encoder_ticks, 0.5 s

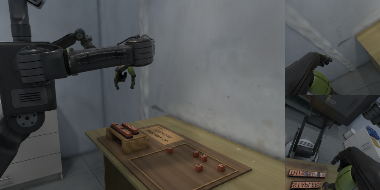R joints 97 18 -87 75 131 -100 -93, 421 -31 290, 1 0 -100, -91 40 -1, 32, tips 15 14 124, 15 79 126, 7 43 74, -10 40 66, -21 39 59. L joints 84 79 -56 106 78 -85 30, 462 419 354, -1 0 -100, -100 -9 1, 96, tips 15 12 123, 21 -106 124, 4 -106 125, -13 -107 122, -28 -104 102. Torso joints 406. Base. Camera -33 -952 462, 50 84 -20, 86 -52 -1
3149,2250,1060,2902,3544,909,990,32,15,14,124,15,79,126,7,43,74,-10,40,66,-21,39,59,3000,2949,1411,3255,2930,1076,2384,96,15,12,123,21,-106,124,4,-106,125,-13,-107,122,-28,-104,102,406,0,0,2048

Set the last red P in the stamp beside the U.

done
